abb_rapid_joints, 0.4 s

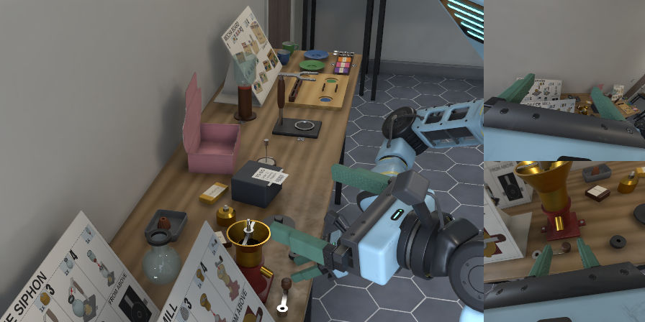R joints 70 40 -106 116 -8 -76 -78, 463 -155 870, 84 2 -55, 4 -100 2, 48. L joints 44 58 30 131 -95 75 23, 380 362 1401, 89 -46 -7, -44 -88 16, 110. Torso joints 505. Base. Camera 315 949 1792, 21 -84 -50, -97 -23 -2
T_ROB_R: MoveAbsJ [70.2,39.6,-106.1,116.0,-7.9,-75.9,-78.1], vmax, fine, tool0;
T_ROB_R: g_MoveTo 48.1;
T_ROB_L: MoveAbsJ [44.1,58.4,30.4,131.1,-95.0,75.1,23.4], vmax, fine, tool0;
T_ROB_L: g_MoveTo 110.0;
Set_torso [504.9];
Set_base [0.0,0.0,0.0];

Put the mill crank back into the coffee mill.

T_ROB_R: MoveAbsJ [69.3,38.2,-106.0,111.8,-8.6,-73.2,-77.3], vmax, fine, tool0;
T_ROB_L: MoveAbsJ [44.1,58.4,30.3,131.1,-95.1,75.1,23.4], vmax, fine, tool0;
Set_base [0.0,-0.1,0.0];
